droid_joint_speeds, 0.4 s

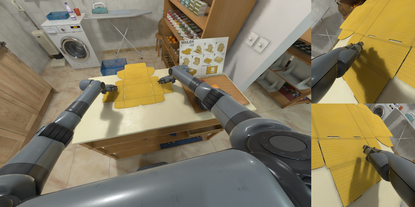R joints 49 30 -42 45 68 -50 -25, 713 -252 841, -9 -6 -99, 82 56 -11, 28, tips 58 103 74, 33 143 96, 6 153 101, -22 144 97. L joints 44 28 -36 51 52 -49 -10, 714 238 839, -8 4 -100, -90 42 9, 28, tips 58 -103 74, 33 -143 96, 6 -153 101, -22 -144 97. Torso joints 745. Base. Head -12 55. Camera 119 -15 1489, 56 -12 -82, -21 -98 0

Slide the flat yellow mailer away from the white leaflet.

[0.00, 0.00, 0.00, 0.01, 0.00, 0.00, 0.00, 0.73, 0.000, 0.000, 0.000, 0.000, 0.000, 0.000, 0.000, 0.000, 0.000, 0.000, 0.000, 0.000, 0.00, 0.00, 0.00, 0.01, 0.00, 0.00, 0.00, 0.72, 0.000, 0.000, 0.000, 0.000, 0.000, 0.000, 0.000, 0.001, 0.002, 0.000, 0.000, 0.000, 0.000, -0.014, 0.000, 0.000, 0.00, 0.00]
